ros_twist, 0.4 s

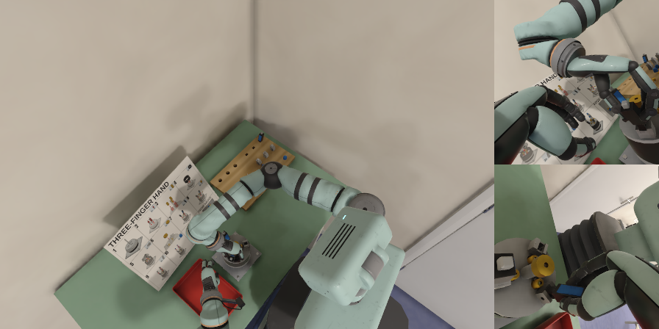R 367 14 945, -8 18 -98, -92 -39 0, 13, tips 13 27 104, 20 53 105, 5 52 106. L 390 87 978, 23 -46 -86, -79 42 -44, 24, tips 13 -21 104, 18 -58 105, 4 -58 105. Base. Camera 130 259 2086, 30 -44 -85, -84 -54 -1

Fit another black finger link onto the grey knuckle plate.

right_twist: {linear: {x: 0.006, y: -0.014, z: -0.010}, angular: {x: 0.18, y: 0.07, z: 0.00}}
right_gripper: {position: 0.000}
right_thumb: {thumb_x: 0.000, thumb_y: 0.000, thumb_z: 0.000}
right_index: {index_x: 0.000, index_y: 0.000, index_z: 0.000}
right_middle: {middle_x: 0.000, middle_y: 0.000, middle_z: 0.000}
left_twist: {linear: {x: 0.000, y: -0.001, z: 0.000}, angular: {x: 0.00, y: 0.00, z: 0.00}}
left_gripper: {position: 0.024}
left_thumb: {thumb_x: 0.000, thumb_y: 0.000, thumb_z: 0.000}
left_index: {index_x: 0.000, index_y: 0.000, index_z: 0.000}
left_middle: {middle_x: 0.000, middle_y: 0.000, middle_z: 0.000}
cmd_vel: {linear: {x: 0.000, y: 0.000}, angular: {z: 0.000}}
